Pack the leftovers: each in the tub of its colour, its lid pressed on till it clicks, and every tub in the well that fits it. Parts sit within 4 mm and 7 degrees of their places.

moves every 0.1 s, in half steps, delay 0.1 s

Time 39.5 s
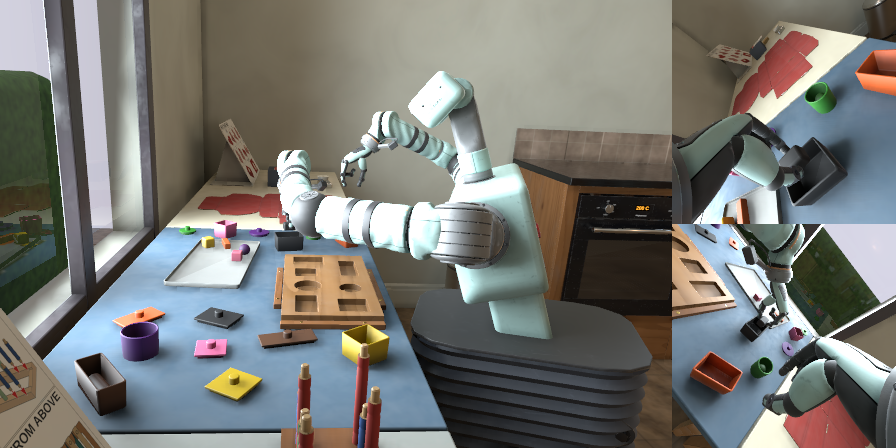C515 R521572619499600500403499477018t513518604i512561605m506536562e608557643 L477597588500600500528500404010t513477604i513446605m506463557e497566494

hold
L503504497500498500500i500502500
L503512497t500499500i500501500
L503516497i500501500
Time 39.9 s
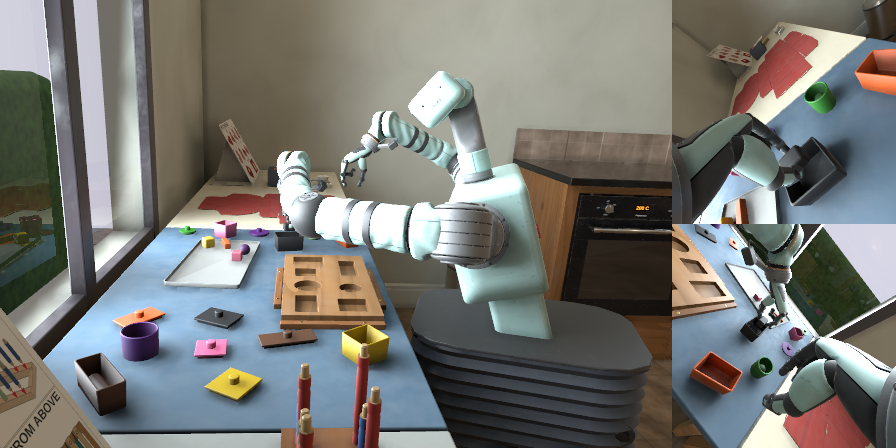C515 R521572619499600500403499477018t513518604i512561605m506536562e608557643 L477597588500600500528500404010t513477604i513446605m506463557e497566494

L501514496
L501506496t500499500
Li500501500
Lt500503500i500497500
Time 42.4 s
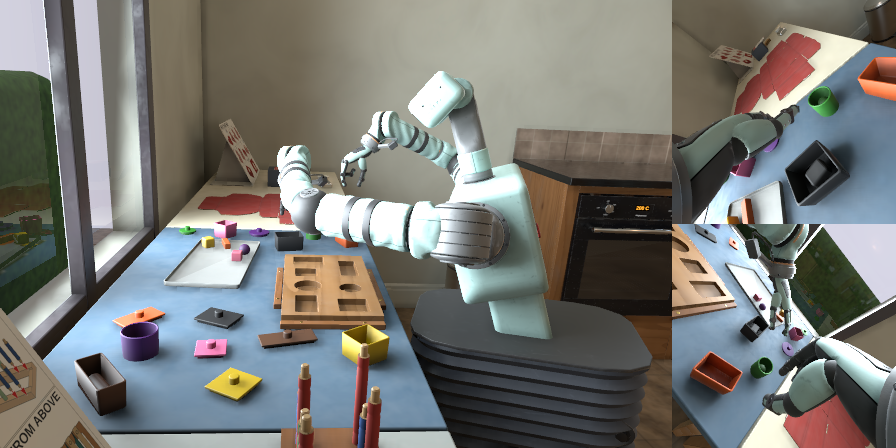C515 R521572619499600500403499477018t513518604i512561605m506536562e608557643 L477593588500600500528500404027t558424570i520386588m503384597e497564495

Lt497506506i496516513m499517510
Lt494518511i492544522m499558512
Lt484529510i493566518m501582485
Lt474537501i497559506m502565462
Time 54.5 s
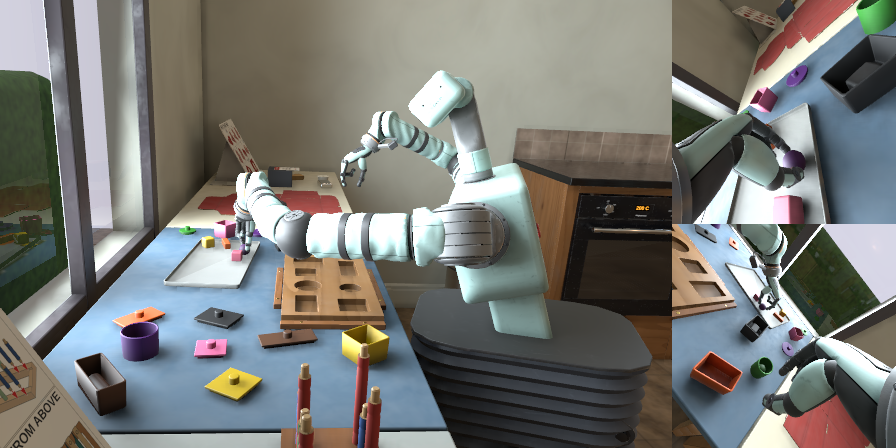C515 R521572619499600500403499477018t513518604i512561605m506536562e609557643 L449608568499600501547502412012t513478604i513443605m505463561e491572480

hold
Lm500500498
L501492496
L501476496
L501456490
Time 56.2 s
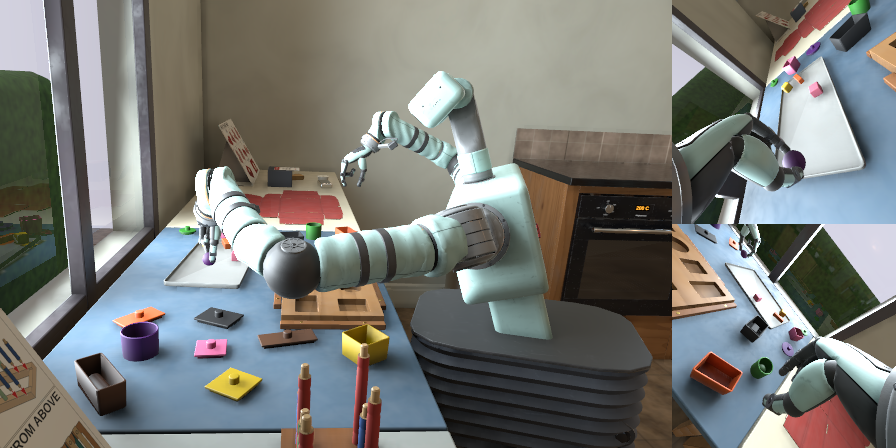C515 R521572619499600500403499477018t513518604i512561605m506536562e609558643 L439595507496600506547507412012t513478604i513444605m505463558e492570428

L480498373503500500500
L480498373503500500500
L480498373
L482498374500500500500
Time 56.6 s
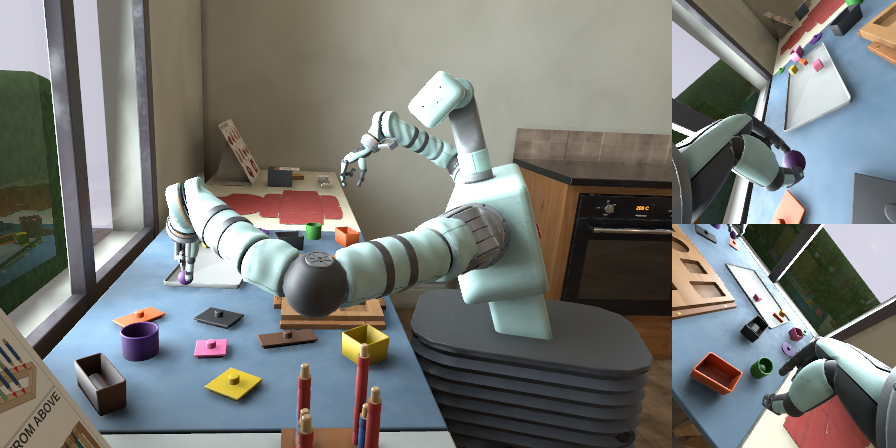C515 R521572619499600500403499477018t513518604i512561605m506536562e608558643 L434595478495600509547510412012t513478604i513444605m505463558e501570412

L482498374
L482496380
L484496394
L487498411
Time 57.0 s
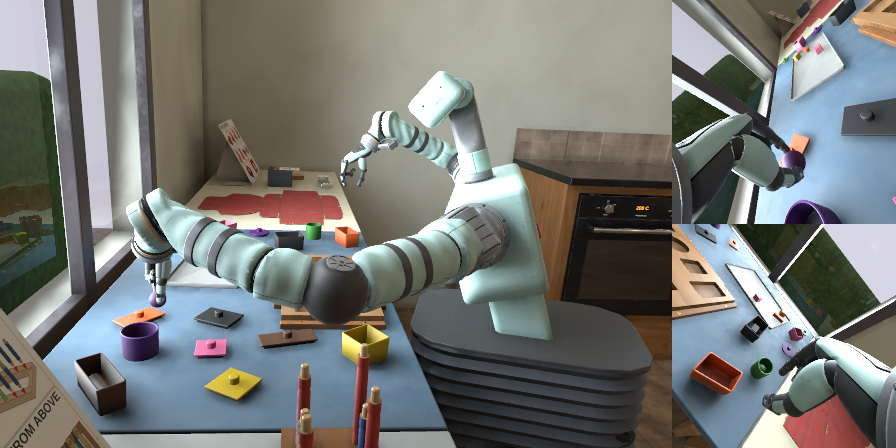C515 R521572619499600500403499477018t513518604i512561605m506536562e608558643 L430595451495599509547510412012t513478604i513444605m505463558e508568403

L492498432
L494498455
L499498476
hold
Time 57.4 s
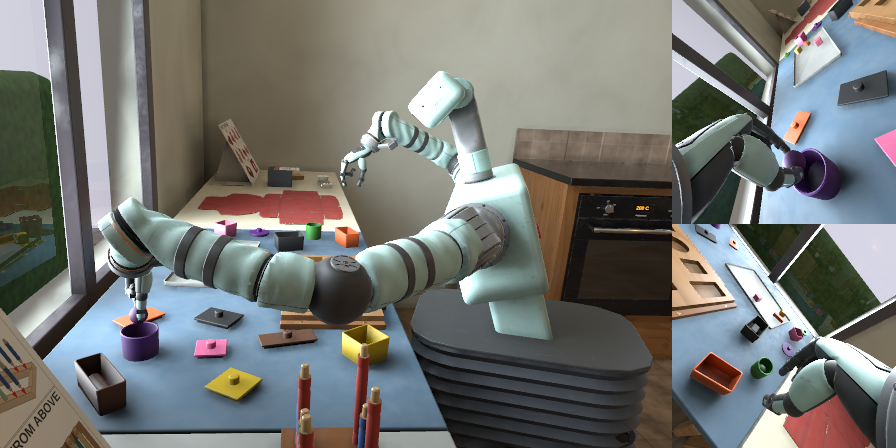C515 R521572619499600500403499477018t513518604i512561605m506536562e608557643 L427595438495599509547510412012t513478604i513444605m505463558e509567402

L503496500
hold
hold
hold
L503498503
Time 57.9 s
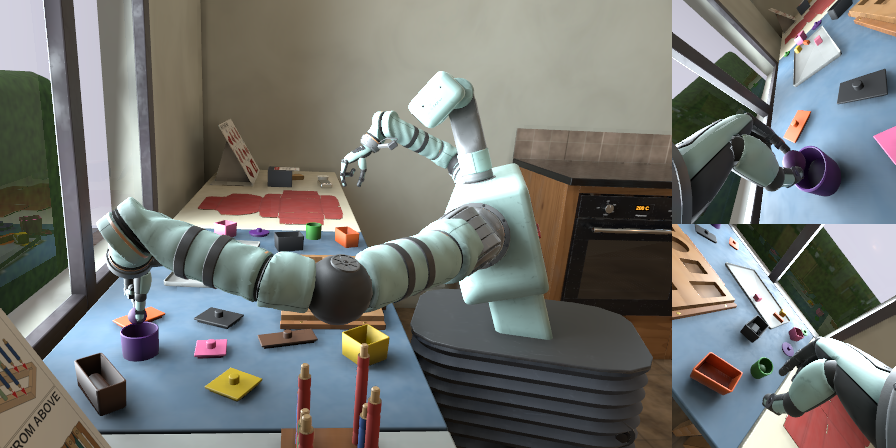C515 R521572619499600500403499477018t513518604i512561605m506536562e608557643 L427595438496600509547510412012t513478604i513444605m505463558e509567402

hold
hold
hold
L504508501
L504520501
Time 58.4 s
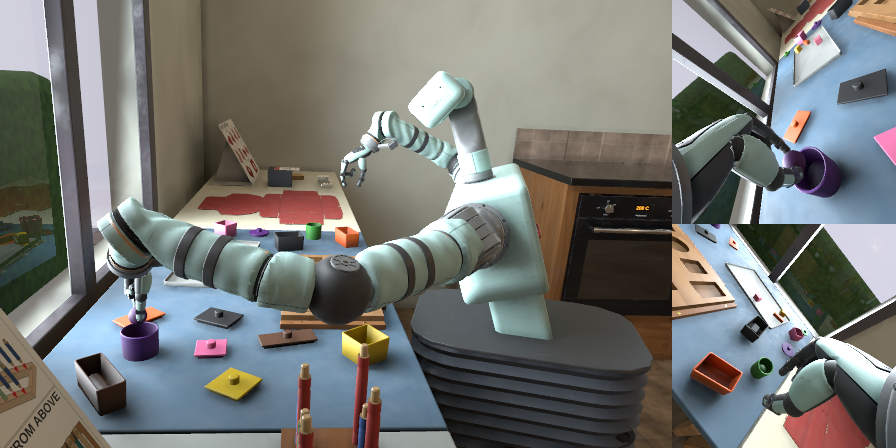C515 R521572619499600500403499477018t513518604i512561605m506536562e608557643 L427595438496600508547510412012t513478604i513444605m505463558e509567402

L503522500
L503518500
L501510501
hold
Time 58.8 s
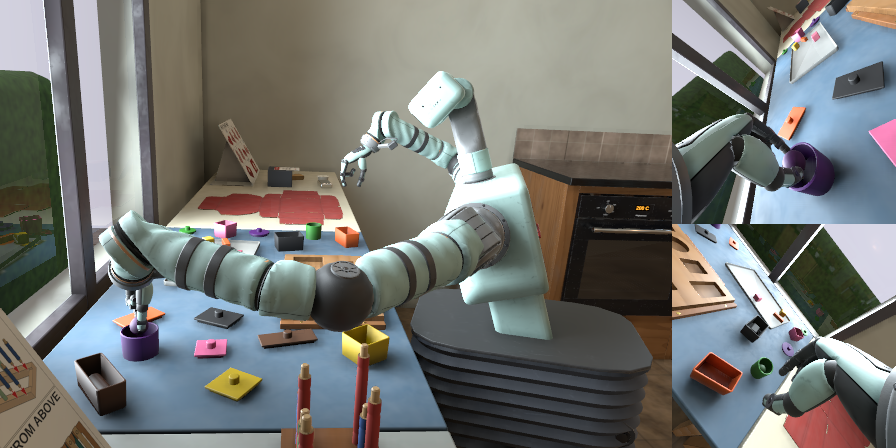C515 R521572619499600500403499477018t513518604i512561605m506536562e608557643 L428600438496600509547510412012t513478604i513444605m505463558e509570402

L503496500
hold
Lt499498500
Lt500499500i500501500
Lt500501500i500499500
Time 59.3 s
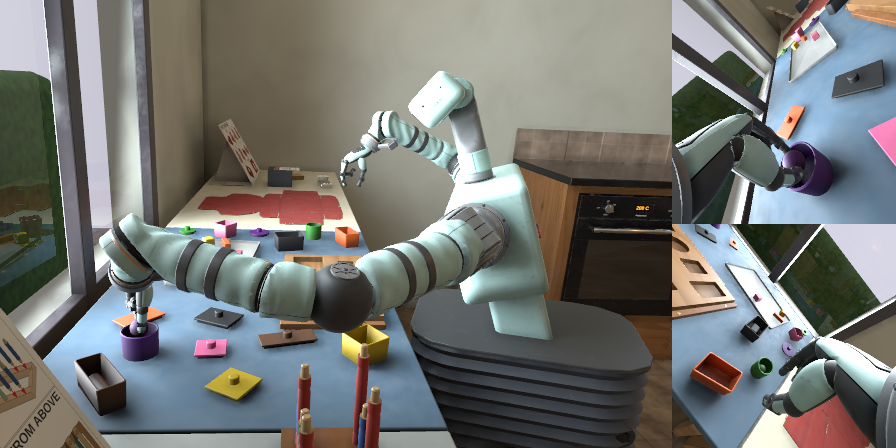C515 R521572619499600500403499477018t513518604i512561605m506536562e608557643 L428600438496600509547510412012t513478604i513444605m505463558e509570402

Li500498500
Lt500502500i500498500
Lt500503500i500497500
Lt500503500i500497500m500500502
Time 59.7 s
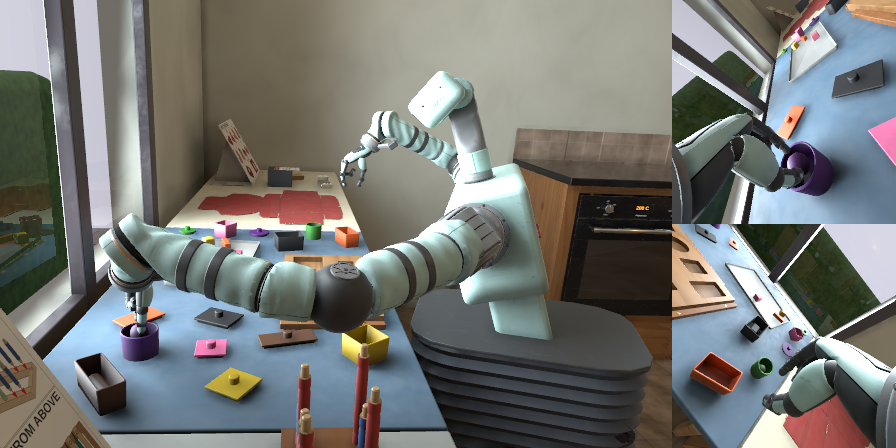C515 R521572619499600500403499477018t513518604i512561605m506536562e608557643 L428600438496600509547510412014t512480604i513442605m505463558e509570402

Lt500503500i500497500m500500503
Lm500500504
hold
L503494500
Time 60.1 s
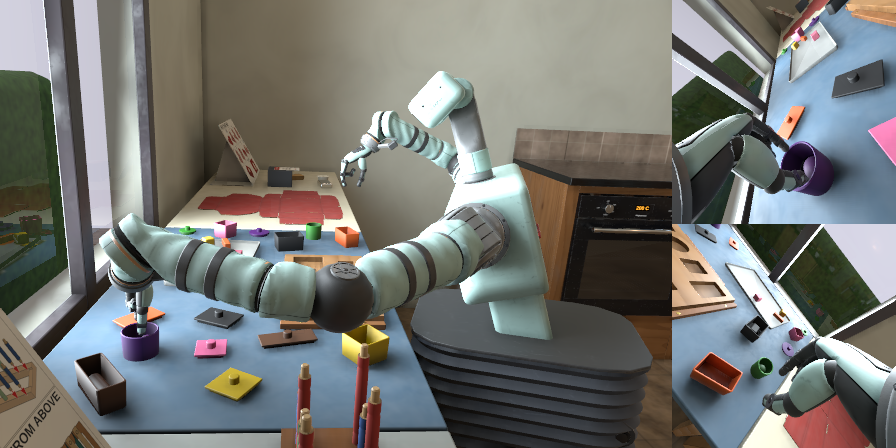C515 R521572619499600500403499477018t513518604i512561605m506536562e608557643 L428600438496600509547510412019t512483604i513439605m505463561e509570402

L503482500
L503468500
L503462500
L503466500
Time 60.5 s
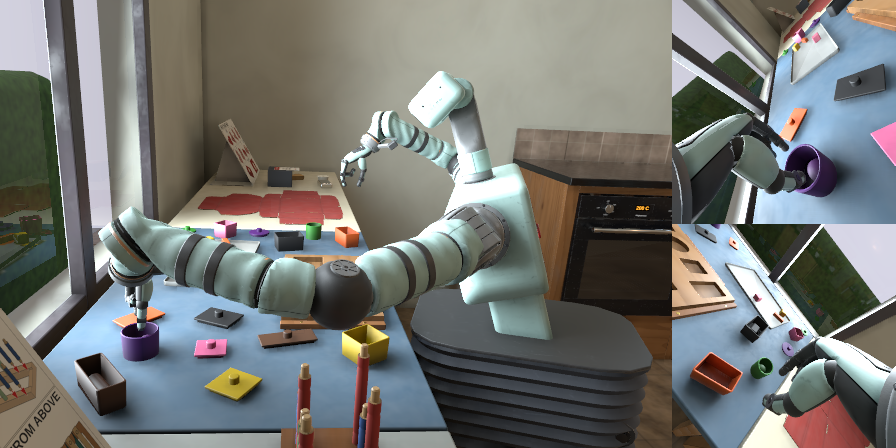C515 R521572619499600500403499477018t513518604i512561605m506536562e608557643 L428597438496600509547510412020t512483604i513438605m505463562e509569402

L503480500
L501492499
hold
L503498500
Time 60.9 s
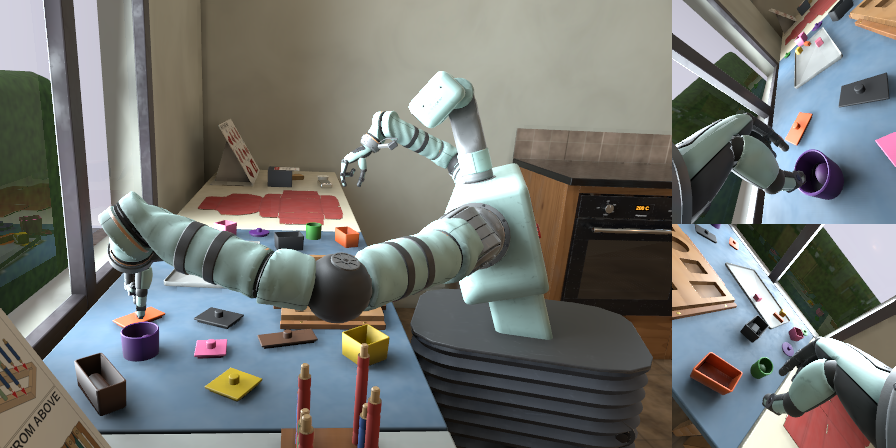C515 R521572619499600500403499477018t513518604i512561605m506536562e608557643 L428593438496600508547510412020t512483604i513438605m505463562e509567402

Lt501500500i500499500
Lt513496501i500490500m500500505
Lt534478494i502473497m498491527
Lt543460481i505453485m497456543
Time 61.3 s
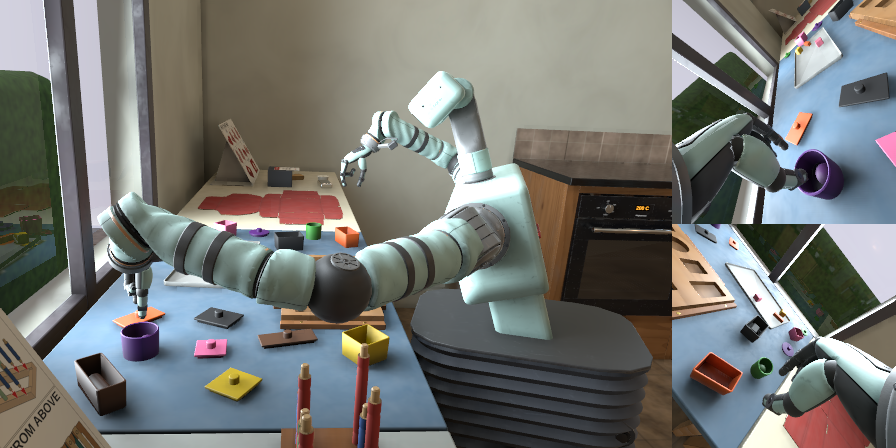C515 R521572619499600500403499477018t513518604i512561605m506536562e608557643 L428593438496600509547510412021t519482605i513433605m505464565e509567402

Lt531447467i506456481m498418525
Lt503446461i508469480m500417496
Lt491464473i506486487
Lt492486489i503497496m501489493
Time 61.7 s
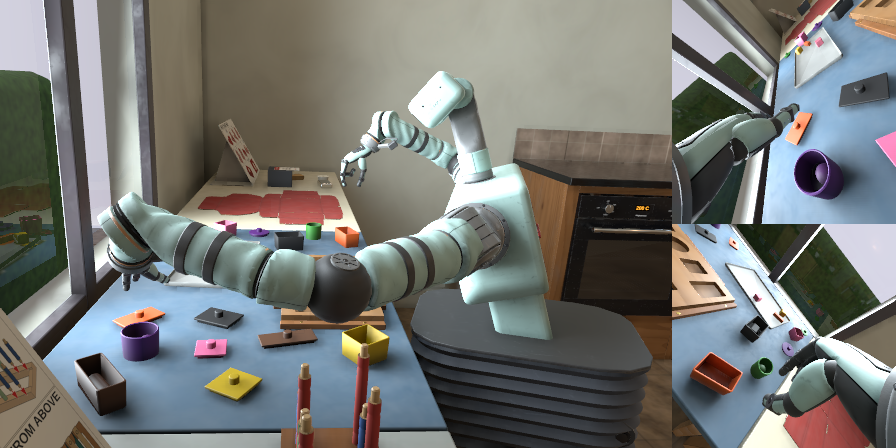C515 R521572619499600500403499477018t513518604i512561605m506536562e608557643 L428593438496600509547510412028t559423568i520384586m503382596e509567402

Lt497500501i498509509m500506504
Lt498512509i493535522m500539517
Lt490523512i492561522m500573499
Lt479533507i496565512m501574472
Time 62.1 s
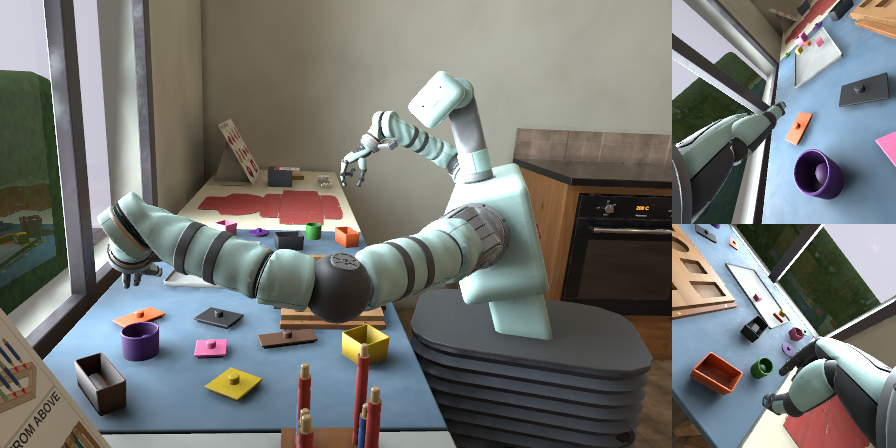C515 R521572619499600500403499477018t513518604i512561605m506536562e608557643 L428593438496600509547510412009t550421570i517402600m503399603e509567402

Lt471535496i499544501m502548460
Lt478527493i501520498
Lt488514494
Lt494507498i500503499m501501494
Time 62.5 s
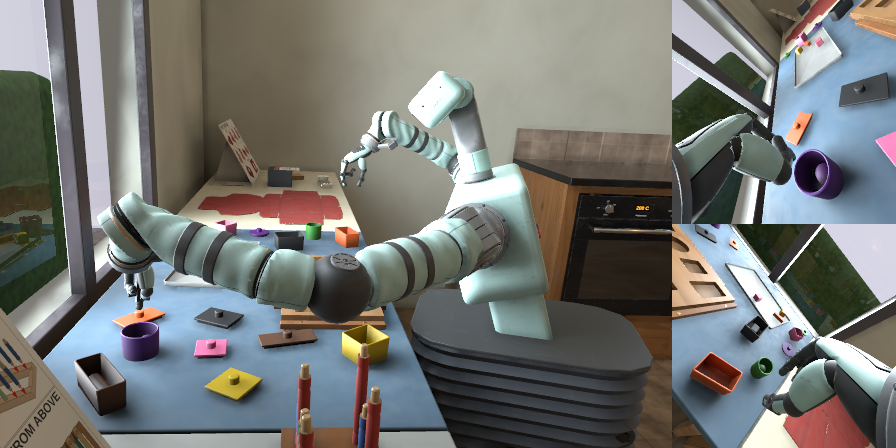C515 R521572619499600500403499477018t513518604i512561605m506536562e608557643 L428593438496600509547510412000t521460569i514456606m505463566e509567402

L504498499497500500500t497502498
L511510500490500496500t498501499i500503499
L521524501484500493500t499501499m500500499
L524528499489500494500t499501500
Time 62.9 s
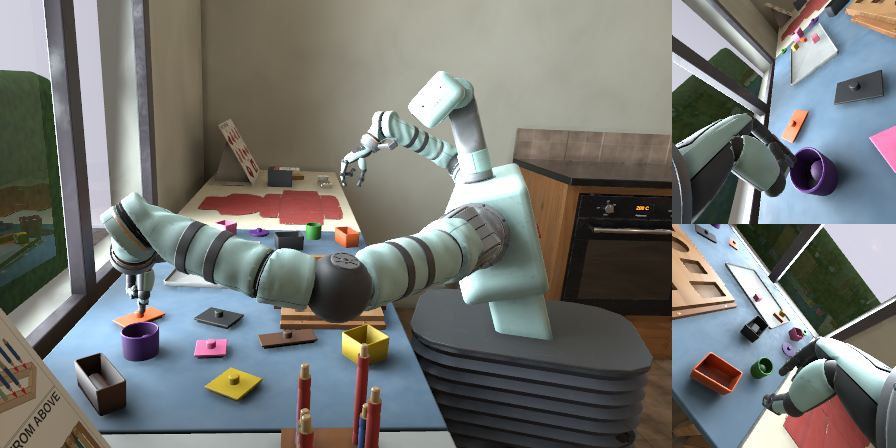C515 R521572619499600500403499477018t513518604i512561605m506536562e608557643 L429595438498600503547504412000t518462567i514460604m506463562e509567402

L523524497e511500489
L514512497
hold
L503498500
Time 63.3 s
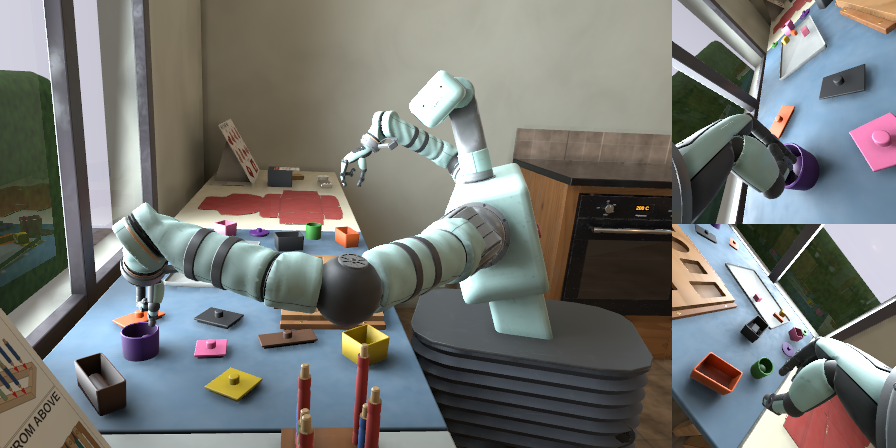C515 R521572619499600500403499477018t513518604i512561605m506536562e609557643 L432600438499600500547500412000t518463567i515461604m505463562e512566399

hold
L503498500
L501506501
L501514501
L501518501
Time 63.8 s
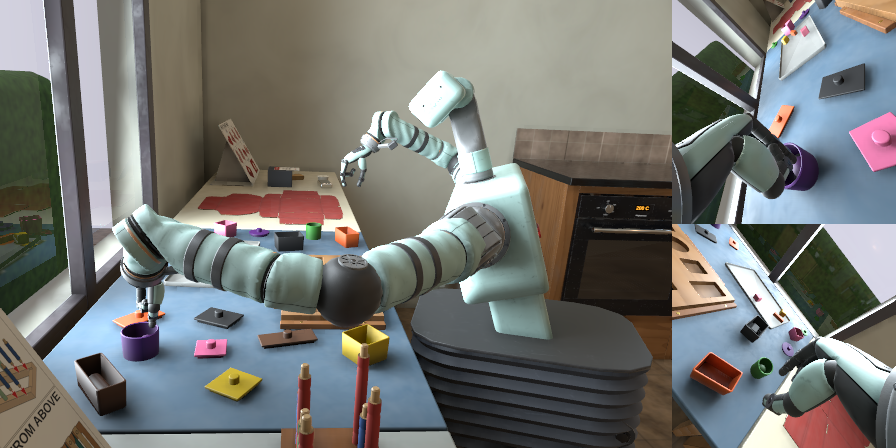C515 R521572619499600500403499477018t513518604i512561605m506536562e609557643 L432601438500600500547500412000t518463567i515461604m505463562e512567400

L501516501
L497508500
L494500500
L494496500
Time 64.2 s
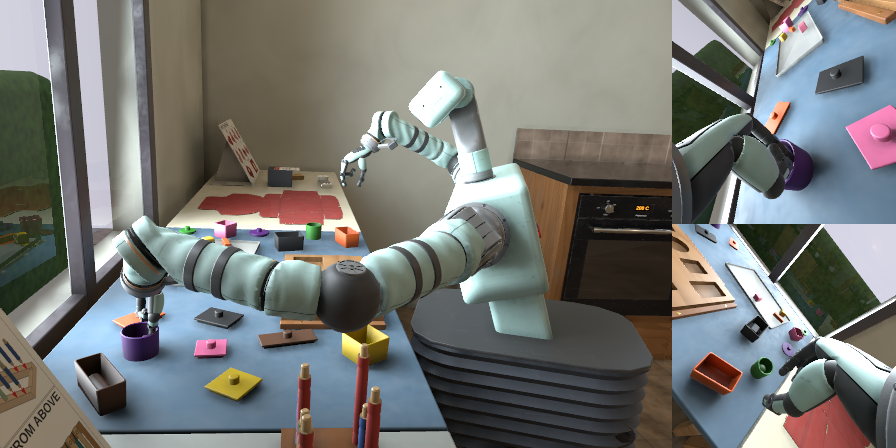C515 R521572619499600500403499477018t513518604i512561605m506536562e609557643 L432605438500600500547500412000t518463567i515461604m505463562e511569400

L494498500
L493498501
L493498501
hold
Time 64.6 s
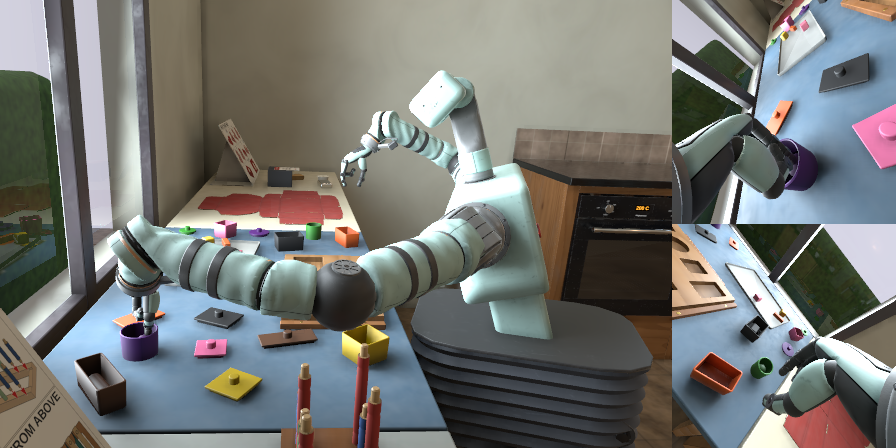C515 R521572619499600500403499477018t513518604i512561605m506536562e609557643 L430604438500600500547500412000t518463568i515462604m505463562e510569402

L501498499i500497501
L503486497
L501472499i499497501
L497460500
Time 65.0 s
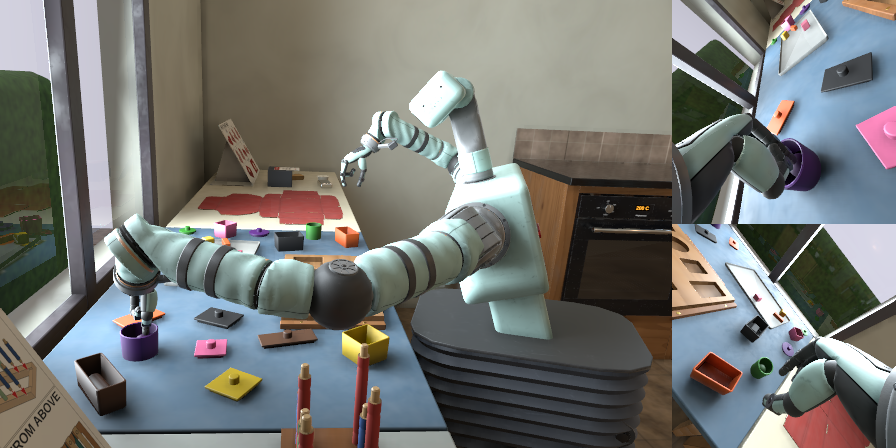C515 R521572619499600500403499477018t513518604i512561605m506536562e608557643 L429603438500600500547500412000t518463568i515461604m505463562e509569402

L496454501i500499500
L494460500
L494470500
L497484500i500501500
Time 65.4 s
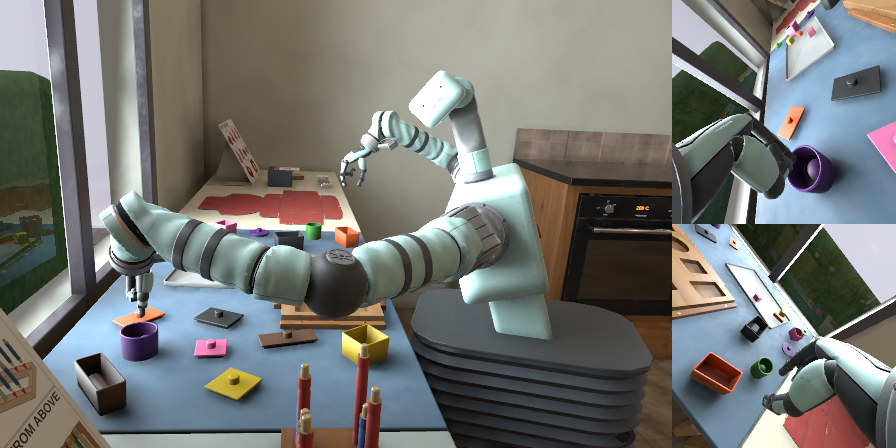C515 R521572619499600500403499477018t513518604i512561605m506536562e609557643 L428594438500600500547500412000t518463568i515460604m505463562e506565405

Li499500500
hold
L503496500
L504498499i500499501
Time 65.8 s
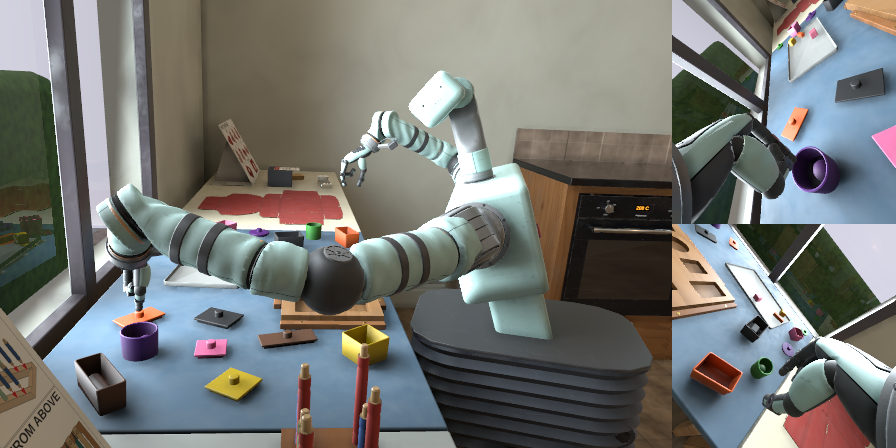C515 R521572619499600500403499477018t513518604i512561605m506536562e609557643 L427593438500600500547500412000t518463568i515461604m505463562e506565405

L513510499499500499500
L523522497
L525524494
L523522494
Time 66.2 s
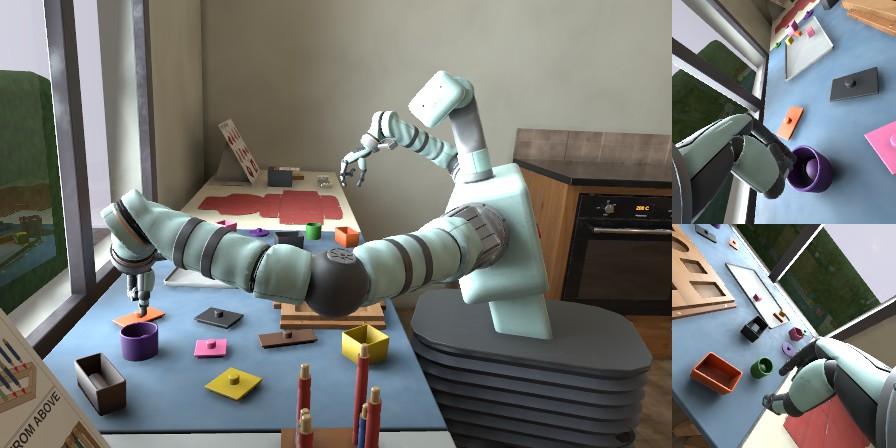C515 R521572619499600500403499477018t513518604i512561605m506536562e609557643 L429596438500600499547499412000t518463568i515460604m505463562e508566403

L514512497
hold
hold
hold
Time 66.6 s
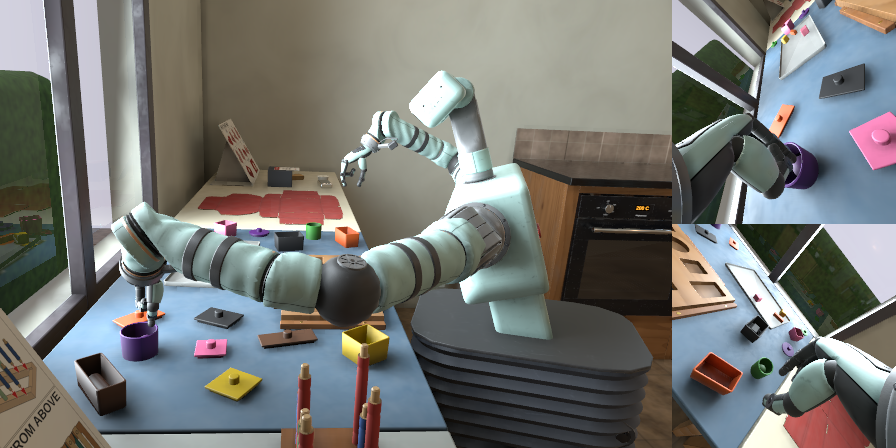C515 R521572619499600500403499477018t513518604i512561605m506536562e609557643 L432600437500600499547499412000t518463568i515460605m505463562e511566400

L503508500
L503518500
L501520499
L501516499
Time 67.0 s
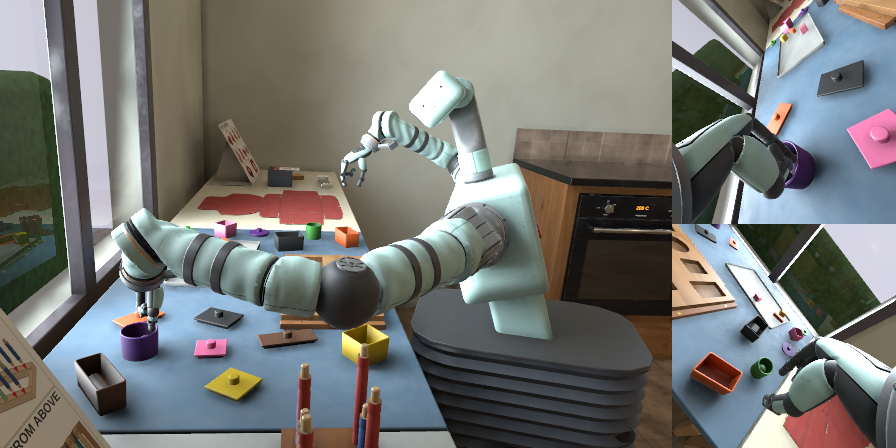C515 R521572619499600500403499477018t513518604i512561605m506536562e609557643 L432603437500600500547499412000t518463568i515460605m505463562e511568400

L499508501
L496500501
L493498501
L493498501
